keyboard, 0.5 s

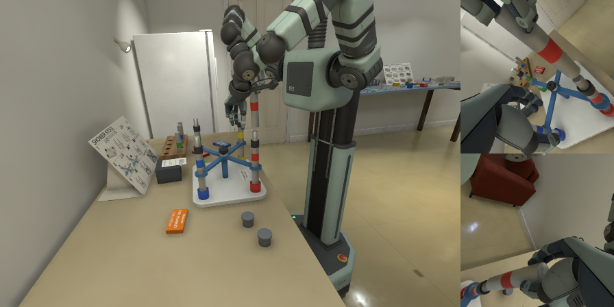R 76 104 773, 1 100 1, 61 0 -79, 21, tips 11 21 104, 20 53 104, 6 56 105, -8 37 47. L 16 199 702, 2 100 0, 41 -1 -91, 45, tips 13 -10 104, 20 -69 105, 5 -68 105, -8 -33 55. Base. Camera 521, -2 40 92, 100 5 0

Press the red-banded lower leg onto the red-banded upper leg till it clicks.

R> f1 w1 x15 L> x1
